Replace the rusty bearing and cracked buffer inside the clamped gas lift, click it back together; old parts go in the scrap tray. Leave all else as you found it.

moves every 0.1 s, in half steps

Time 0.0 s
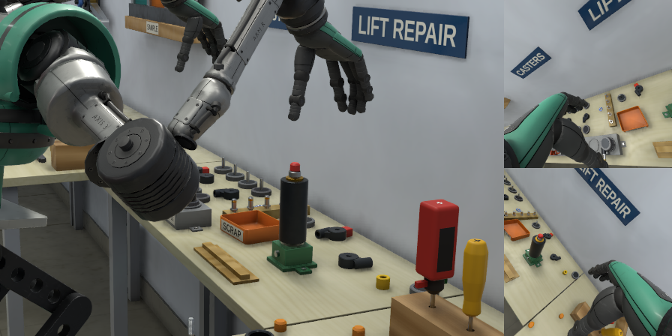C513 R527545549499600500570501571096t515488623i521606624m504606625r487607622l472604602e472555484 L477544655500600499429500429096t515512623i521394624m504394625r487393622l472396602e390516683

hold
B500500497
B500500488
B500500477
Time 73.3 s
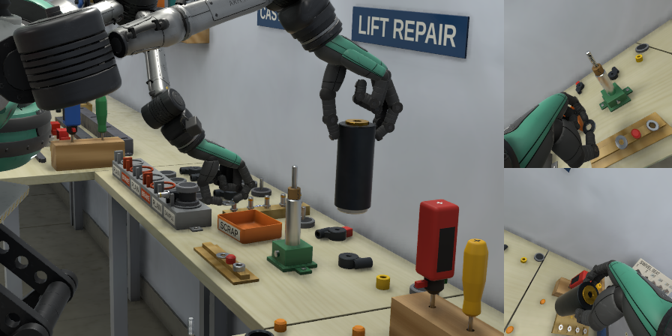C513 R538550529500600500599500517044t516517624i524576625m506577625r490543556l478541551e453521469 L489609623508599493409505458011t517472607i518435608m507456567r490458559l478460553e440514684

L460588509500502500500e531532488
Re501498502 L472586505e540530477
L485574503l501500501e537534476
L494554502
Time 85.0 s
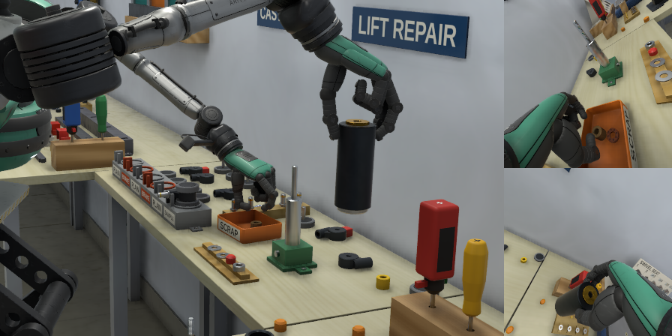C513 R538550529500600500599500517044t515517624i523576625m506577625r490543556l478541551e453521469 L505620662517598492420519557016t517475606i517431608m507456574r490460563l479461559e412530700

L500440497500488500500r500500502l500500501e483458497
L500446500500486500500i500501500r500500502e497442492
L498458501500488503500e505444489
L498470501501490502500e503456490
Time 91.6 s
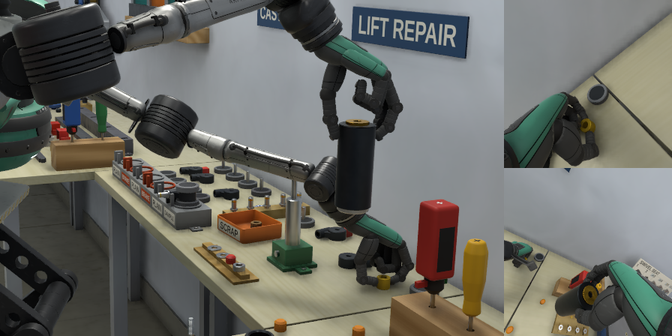C513 R538550529500600500599500517044t515517624i523576625m506577625r490543556l478541551e453520469 L561632588503599490404500471010t517471607i518436608m507456574r490460566l478461560e462569628

Lt501495497i502508496m500500499r500499499l501500499
Lt502487493i503514492m500500497r500500497l501500497
Lt502481491i503518490
Lt502481491i503517490m500500497r500500497
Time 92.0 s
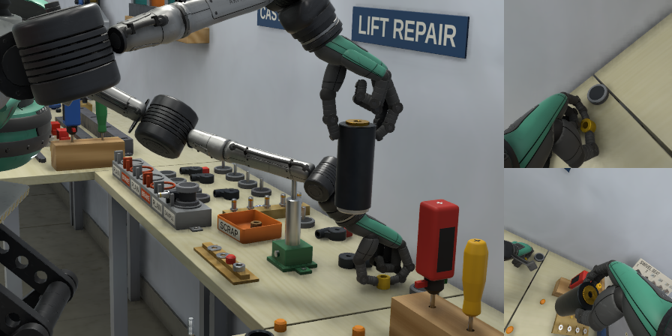C513 R538550529500600500599500517044t515517624i523576625m506577625r490543556l478541551e453520469 L561632588503599490404500471008t517470606i522437607m507456571r490460563l479461557e462569628

L497490500t502480490i501519489m500500497r500500497l501500498
L497474500t503480490i500520489m500500497l501500498
L497450502m500500497r500500497l500500498
L493422505i502520488m500500497l500500498
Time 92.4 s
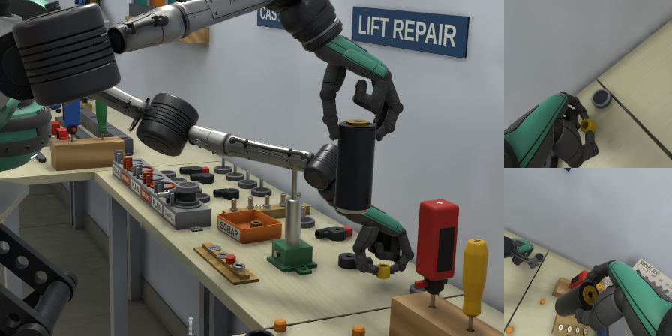C513 R538550529500600500599500517044t515517624i523576625m506577625r490543556l478541551e453520469 L560624588503599490404500471008t517470607i518437609m507456567r490460560l479461555e462569630

L485404510500498500500m500500497r500499497l500500498
L472396520e500484556
L459400529500496500500m500499497l500499498e496486567
L445408536501494502500
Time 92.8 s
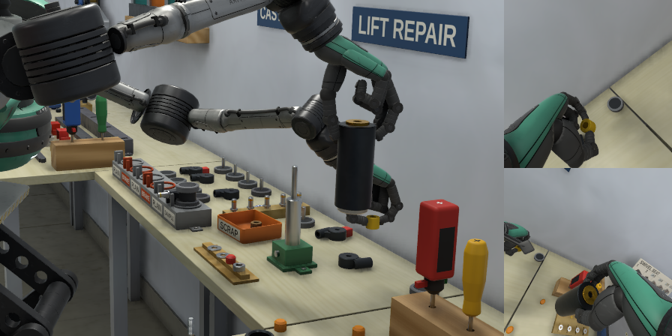C513 R538550529500600500599500517044t515517624i523576625m506577625r490543556l478541551e453520469 L554603593504599490405501468009t517470607i518437609m507456564r490459558l479460552e462566642

L435418543500494503500r499499499
L428428551498494501500
L420440557501492502500r500499499l500499499
L416446557501492502500
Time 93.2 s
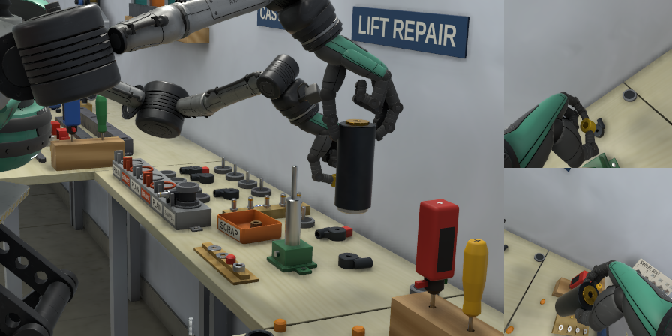C513 R538550529500600500599500517044t515517624i523576625m506577625r490543556l478541551e453520469 L538589604505599490407501463009t517470607i518437609m507455563r490458557l478459551e457566657

L416454557500492503500e462494568
L419460555500492503500r500498499e462490564
L434476545501494502500
L456496531501496502500
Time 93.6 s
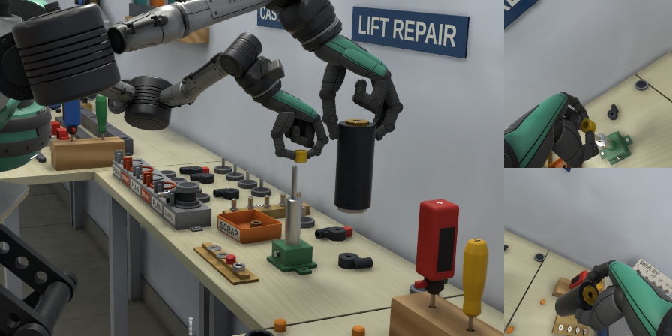C513 R538550529500600500599500517044t515517624i523576625m506577625r490543556l478541551e453520469 L523582615505599491409501459009t517470607i518437609m507455563r490457556l478459551e449565670

L476508517
L490504507500498503500
hold
hold
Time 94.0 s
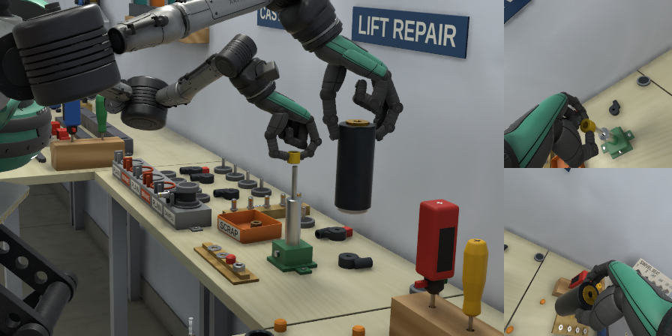C513 R538550529500600500599500517044t515517624i523576625m506577625r490543556l478541551e453520469 L521583616504599490409500458009t517470607i518437609m507455563r490457556l478459551e447566673

L502500499503500500500
L503504498506500501500
L503510498
L500516500
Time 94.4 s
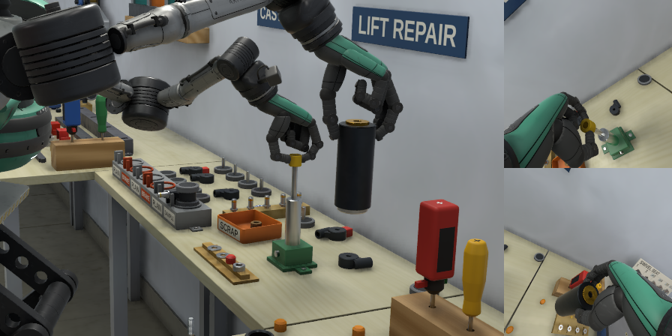C513 R538550529500600500599500517044t515517624i523576625m506577625r490543556l478541551e453520469 L522585616503600493409500458009t517470607i518437609m507455563r490457556l478459551e448566672

L498524501
L498532501
L500542500
L500548500
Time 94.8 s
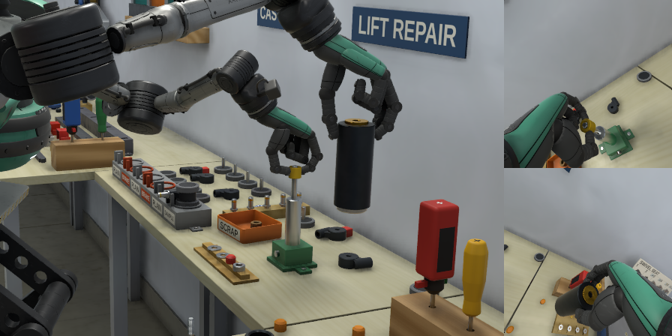C513 R537550529500600500599500517044t515517624i523576625m506577625r490543556l478541551e453520469 L522591616504600493409500458009t517470607i518437608m507455563r490457556l478459551e446568672

L498550501
L500550500
L500546500t504480489
L498538501
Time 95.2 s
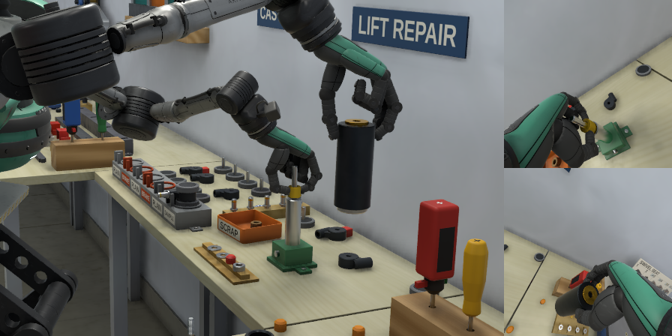C513 R537550529500600500599500517044t515517624i523576625m506577625r490543556l478541551e453520469 L522600616504600493409500458009t518470607i518437608m507455563r490457556l478459551e443571672

L498524501
L499516498
hold
hold
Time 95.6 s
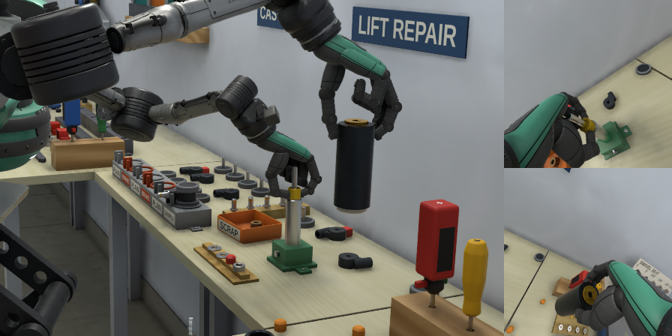C513 R537550529500600500599500517044t515517624i523576625m506577625r490543556l478541551e453520469 L522601616504600493409501458009t519471607i518437608m507455563r490457556l478459551e443572672

hold
L499506498t501484493i502515492
L499502498t501494498i501506498
L499500498t500501500i501500500
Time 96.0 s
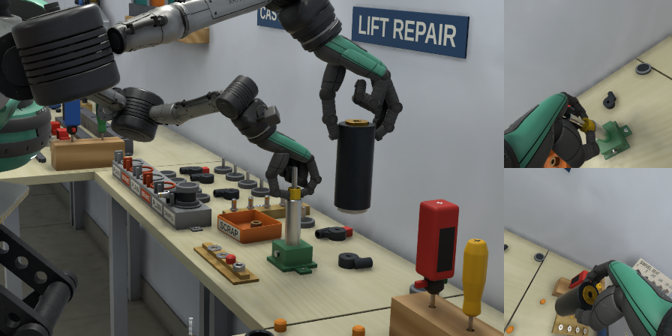C513 R538550529500600500599500517044t515517624i523576625m506577625r490543556l478541551e453520469 L522601616504600493409500458009t519471607i518437608m507455563r490457556l478459551e443572672

Lt500502500i500499500
Lt500503500i500498500
L500500500t500503500i500498500
L498492501t499506500i499493499m500500502r500501501l500501501
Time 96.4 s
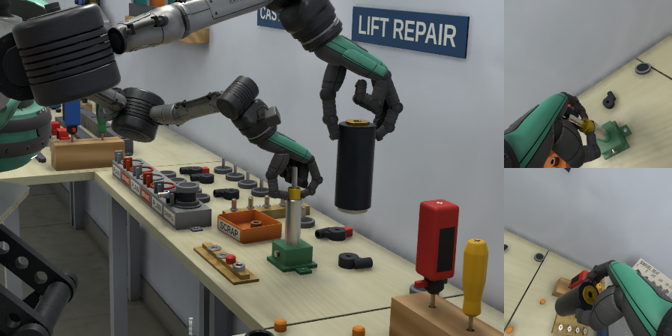C513 R538550529500600500599500517044t515517624i523576625m506577625r490543556l478541551e453520469 L522601616503600493409500458014t519474607i518435608m507455563r490457556l478459551e443572672

L498480501t498504500i499493500m500502504r500501502l501502503
L498458501i499495500m500502508r500502506l501502505e511480502
L499436498m500501507r500501504
L497420500m500500506r500501507
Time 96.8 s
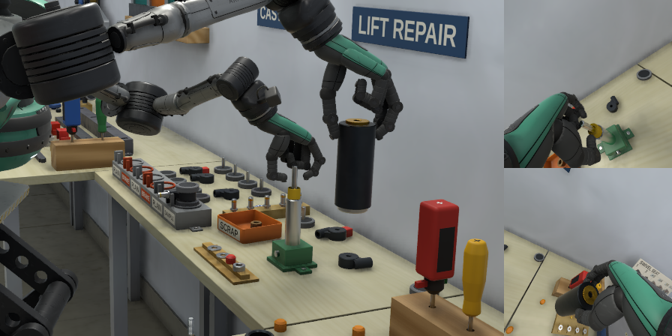C513 R538550529500600500599500517044t515517624i523576625m506577625r490543556l478541551e453520469 L522591616504600493409500458019t517477607i517429608m507457571r490459561l479461556e445568672

L490420500m499499504r500501505l500500502
L463448507r500502503
L432486514500500497500r500500502l500500502
L414520517500502497500l500500502
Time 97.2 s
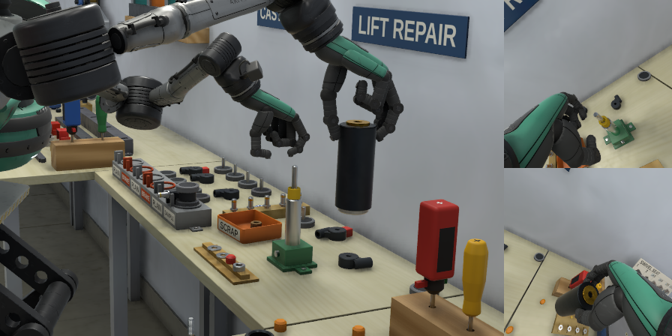C513 R538550529500600500599500517044t515517624i523576625m506577625r490543556l478541551e453520469 L512583618505600493409502458020t517478607i517429608m506456574r491460565l479461558e444566675

L412538518500502497500e434502552
L416552516500500497500e429498552
L422562514500500497500l500500501
L432570511499500498500
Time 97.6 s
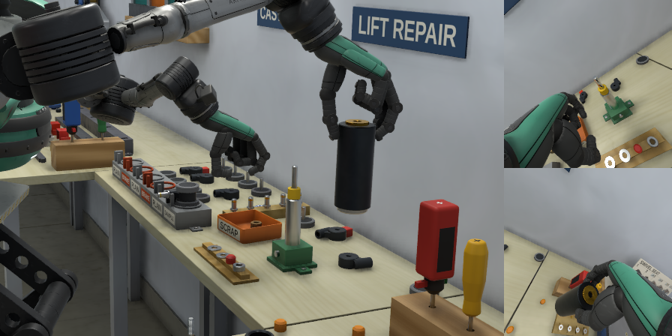C513 R538550529500600500599500517044t515517624i523576625m506577625r490543556l478541551e453520469 L495595621508599493409504458020t517478607i517429608m506456574r491459566l478461559e429566686

L442576512499500498500
L453586509
L461590508
L475586506
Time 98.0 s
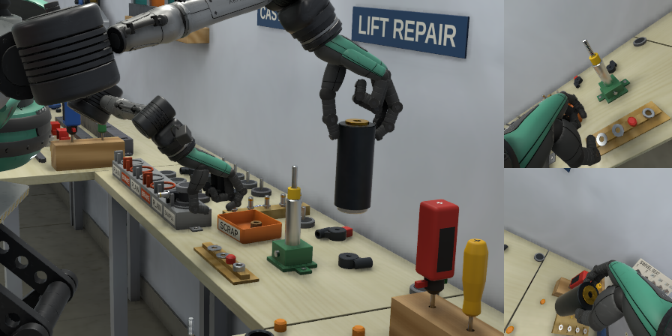C513 R538550529500600500599500517044t515517624i523576625m506577625r490543556l478541551e453520469 L485613623508599492409504458020t517478607i517429608m506456574r491459566l478461560e417566691

L488578504
L494560502502500499500
L497538500
L497518500
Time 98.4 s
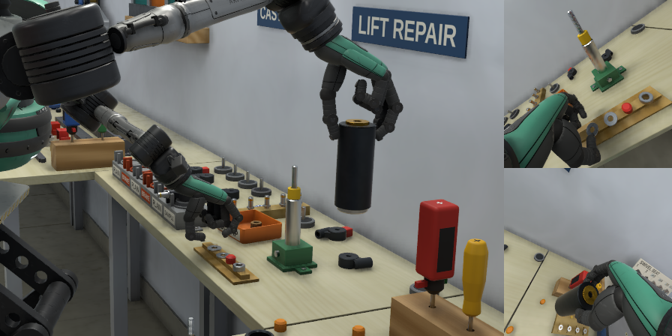C513 R538550529500600500599500517044t515517624i523576625m506577625r490543556l478541551e453520469 L484625623508599493409505459020t517478607i517429608m506456574r491459566l478461560e414570690

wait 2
L500498500
L500500500
L501508502
L502518503e502496503
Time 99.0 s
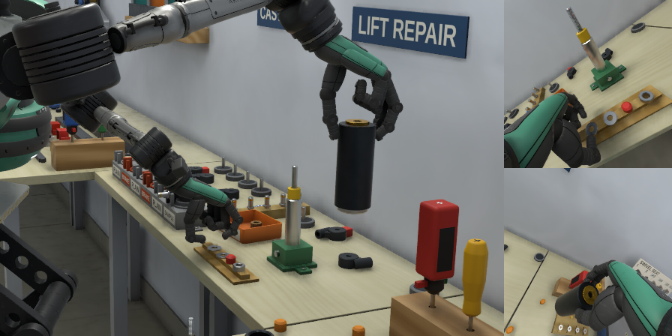C513 R538550529500600500599500517044t515517624i523576625m506577625r490543556l478541551e453520469 L484626623508599493409505458020t517478607i517429608m506456574r491459566l478461560e414570690

L502522503e501498502
L501520504
L497514500
hold
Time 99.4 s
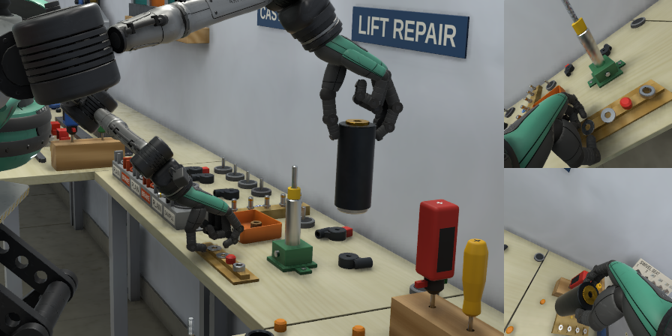C513 R538550529500600500599500517044t515517624i523576625m506577625r490543556l478541551e453520469 L485630624508599493409504459020t517478607i517429608m506456574r491459566l478461560e414570690

hold
hold
Lt500495500i500505500
hold
L500500503i500505500
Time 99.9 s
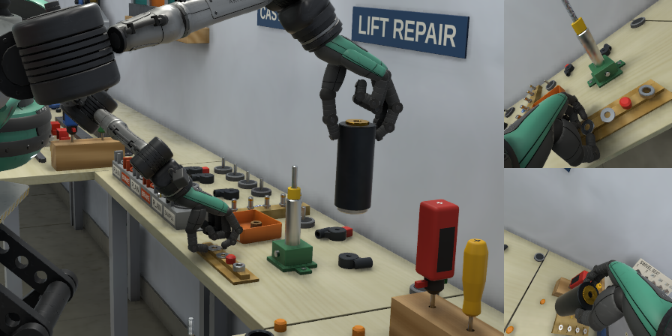C513 R538550529500600500599500517044t515517624i523576625m506577625r490543556l478541551e453520469 L485630624508599493409505458014t517474607i517433608m506456574r491459566l478461560e414570690

Li500505500
L498498501t500499500i501505500
Lt500502499i500501499
Lt500499498i500502498m500500499r500500499l501500499
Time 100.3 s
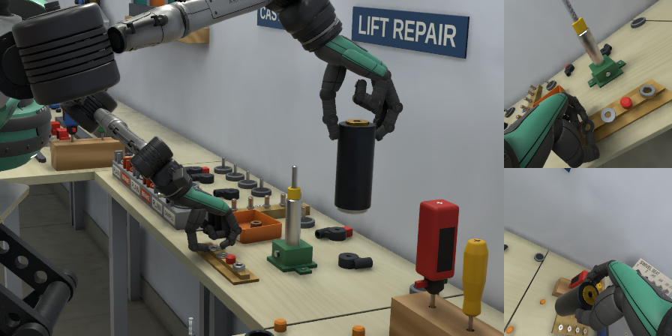C513 R538550529500600500599500517044t515517624i523576625m506577625r490543556l478541551e453520469 L485630624508599493409505458013t517474606i518435608m506457574r491459566l478461560e414570690

Lt500498498i500502498m501500497r499500497l501500497
Lt501496499i501504499
Li501505499m500500497r500500497
L500492500i501506498m500500497r500500497l500500498
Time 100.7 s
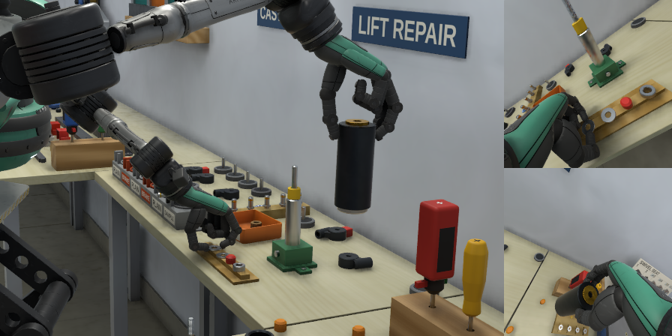C513 R538550529500600500599500517044t515517624i523576625m506577625r490543556l478541551e453520469 L485630624508599493409505458011t518472606i518435608m506456570r490460563l479461557e414570690

Rm500486495 L500478500t500496499i501507498m500500497l501499498
L500454500t499495498i501507497m500500497r500500497l501499498
L502430499m500500497r500500497l501499498
L508414497
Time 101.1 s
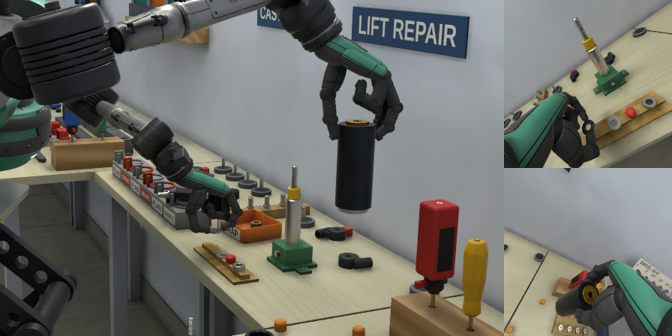C513 R538550529500600500599500517044t515517624i523576625m506576625r490543556l478541551e453520469 L485618624509599493409505458011t518472607i518436608m506456566r490460560l479460554e415567691

L517404496m500500497r500499497l500500498
L529404492498500501500
L542408490e548496485
L552416487m500499498r500499498l500499499e560502477
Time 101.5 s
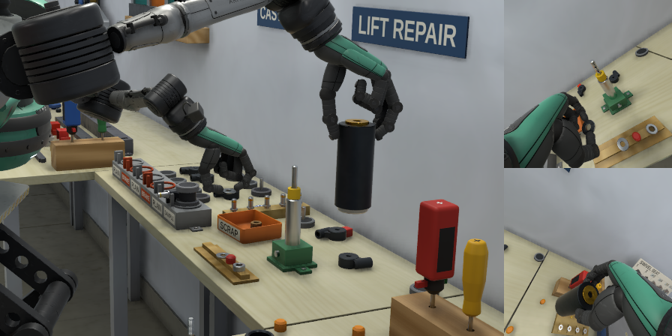C513 R538550529500600500599500517044t515517624i523576625m506576625r490543556l478541551e453520469 L493598622508599492409504458011t518472607i518436608m506456564r490459557l479460552e422566689

L563424485
L573436482
L581444482r499499499l500499499
L582458481
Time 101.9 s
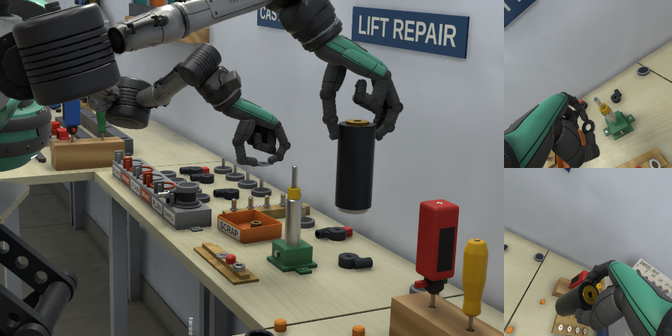C513 R538550529500600500599500517044t515517624i523576625m506576625r490543556l478541551e453520469 L509585618508599493409504459012t518472607i518436608m506455562r490458556l478458551e437567681

L581468482
L564484487
L539504492499498498500
L518512497
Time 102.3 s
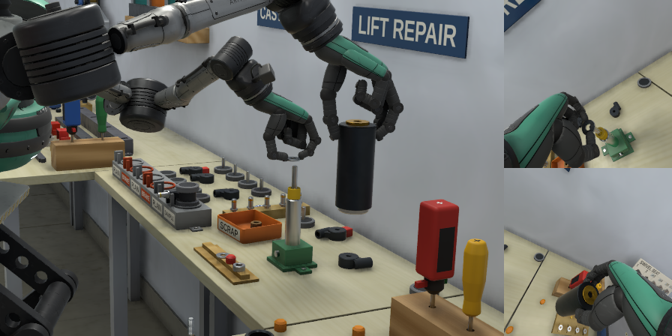C513 R538550529500600500599500517044t515517624i523576625m506576625r490543556l478541551e453520469 L521583615508599492409504458012t518472607i518436608m506455562r490457556l478458551e446567672

hold
L500502503500500497500
L498500501
hold
L500500500
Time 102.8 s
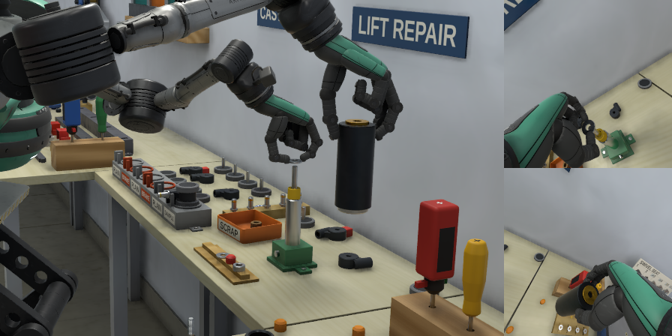C513 R538550529500600500599500517044t515517624i523576625m506576625r490543556l478541551e453520469 L522584615509599493409505458012t518472607i518436608m506455562r490457556l478458551e446567672

L501504502
L500510503
L500514503
L498524501e493500505
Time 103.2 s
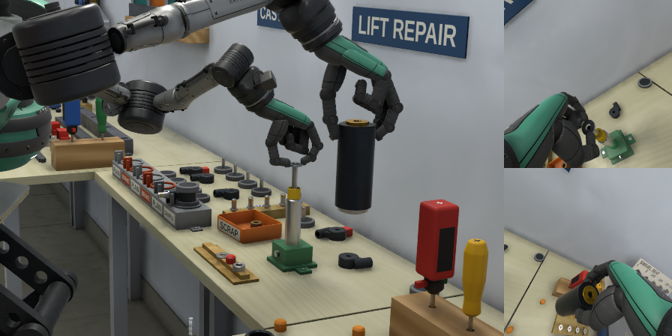C513 R538550529500600500599500517044t515517624i523576625m506576625r490543556l478541551e453520469 L522586616509599492409505458012t518472607i518436608m506455562r490457556l478458551e445568672

L498536501
L500540500
L500538500
L500526500
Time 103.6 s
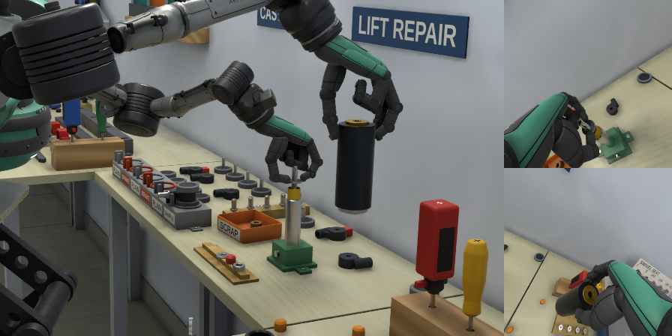C513 R538550529500600500599500517044t515517624i523576625m506576625r490543556l478541551e453520469 L522594616509599492409505458012t518472607i518436608m506455562r490457556l478458551e443570673

hold
hold
hold
L498500501t499497499i501504499
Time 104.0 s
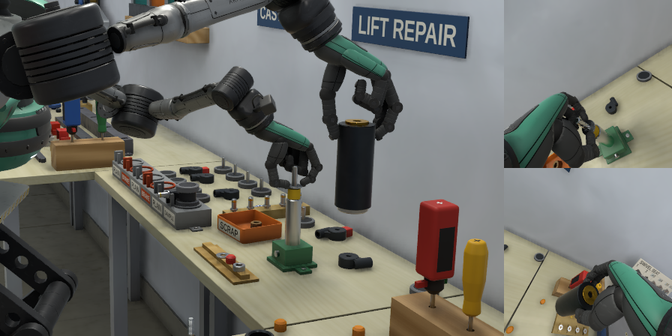C513 R538550529500600500599500517044t515517624i523576625m506576625r490543556l478541551e453520469 L522596616509599492409505458012t518472607i518436608m506455562r490457556l478458551e443570673

Lt500500499i500501500
Lt500501500i500499500
Lt500502500i500498500
Lt500503500i500497499
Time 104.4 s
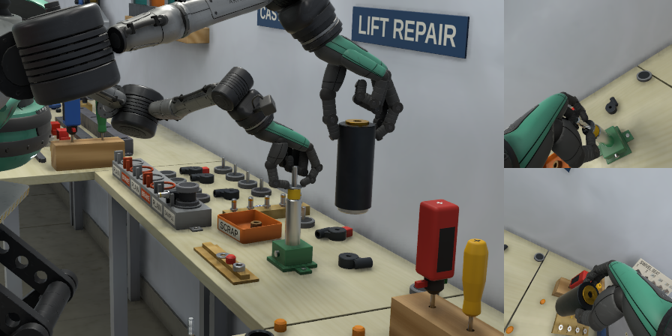C513 R538550529500600500599500517044t515517624i523576625m506576625r490543556l478541551e453520469 L522596616509599492409505458013t518473607i518435608m506455562r490457556l478458551e442570673

L500496500t499503500i499496500m500500501
L500482500t499503500i499495500m500501505r500503503l500501501
L497464500i499496500m500501506r500502506l501502505
L497440500m500500507r500501505l500502504
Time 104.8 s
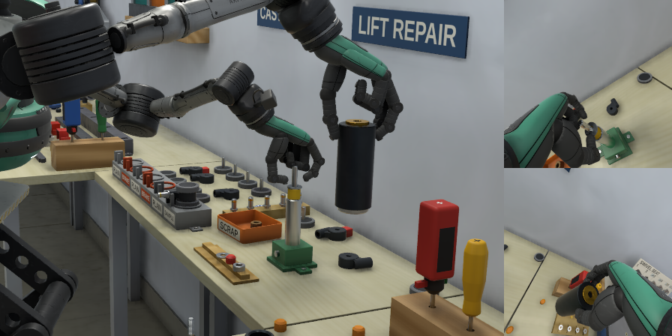C513 R538550529500600500599500517044t515517624i523576625m506576625r490543556l478541551e453520469 L522592616509599492409505458019t517477607i517429608m506456567r490460558l478459552e443569673

L496426505m500500506r500500507l501501506
L492448540500496503500m500500505
Rt500525495i499490499 L487484578500492503500r500500504l501501504e463480548
L482514599498492501500m500500502l500500502e439482563
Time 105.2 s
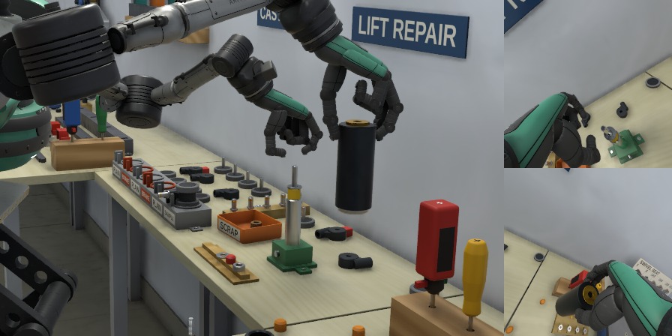C513 R538550529500600500599500517044t515517624i523576625m506576625r490543556l478541551e453520469 L521583624508599493411504455020t517477607i517429608m506456573r490460565l479461558e442565678

L481528604498492501500l500500501e429482562
L481536604500492500500
L481536602500490500500
L481536602498490501500
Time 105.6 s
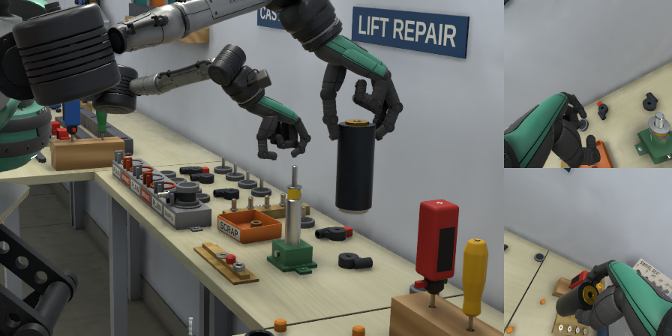C513 R538550529500600500599500517044t514517625i524576626m506576625r490543556l478541551e453520469 L518590646508599492414503450020t517477607i517429608m506456574r490460566l479461559e426560690

L482534603498490501500
L482534603501490502500
L482536603501492502500
L482536603500492500500
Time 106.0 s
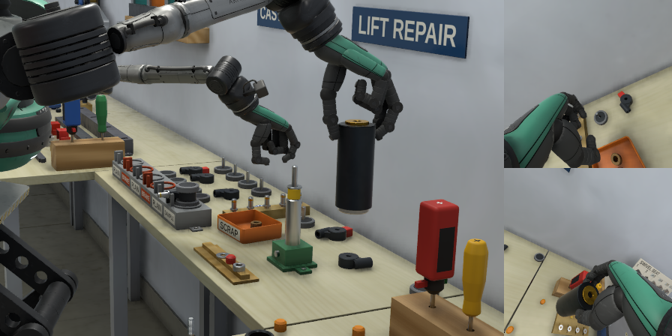C513 R538550529500600500599500517044t514517625i524576626m506576625r490543556l478541551e453520469 L514598669507599492417501444020t517477607i517429608m506456574r490460566l479461559e413551697

L482536603500490500500
Rt502525494i499490498m500487496 L482540599498490501500
L482546596498492501500
L484554592500492500500
